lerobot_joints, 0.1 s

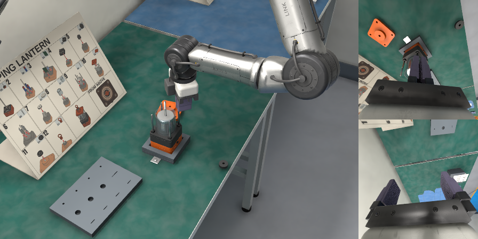R joints 47 17 -37 86 41 -115 38, 576 -150 389, 0 0 -100, 0 100 0, 94. L joints 25 40 -99 125 20 -83 50, 149 132 151, 0 0 -100, 70 71 0, 4. Torso joints 617. Base. Camera 1008 584 1046, -63 -34 -70, -47 88 -1
{"right_j1.pos": 47.2, "right_j2.pos": 16.5, "right_j3.pos": -37.4, "right_j4.pos": 86.3, "right_j5.pos": 41.4, "right_j6.pos": -115.0, "right_j7.pos": 38.4, "right_grip.pos": 100, "left_j1.pos": 24.9, "left_j2.pos": 39.8, "left_j3.pos": -98.8, "left_j4.pos": 124.9, "left_j5.pos": 19.5, "left_j6.pos": -83.1, "left_j7.pos": 50.2, "left_grip.pos": 4, "t1.pos": 616.7, "forward.pos": 0.0, "left.pos": 0.0, "turn_left.pos": 0.0}

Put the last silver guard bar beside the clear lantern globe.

{"right_j1.pos": 47.2, "right_j2.pos": 16.5, "right_j3.pos": -37.4, "right_j4.pos": 86.4, "right_j5.pos": 41.4, "right_j6.pos": -115.0, "right_j7.pos": 38.4, "right_grip.pos": 100, "left_j1.pos": 24.5, "left_j2.pos": 39.7, "left_j3.pos": -98.8, "left_j4.pos": 123.9, "left_j5.pos": 19.2, "left_j6.pos": -82.2, "left_j7.pos": 50.0, "left_grip.pos": 0, "t1.pos": 616.8, "forward.pos": -0.2, "left.pos": 0.0, "turn_left.pos": 0.0}
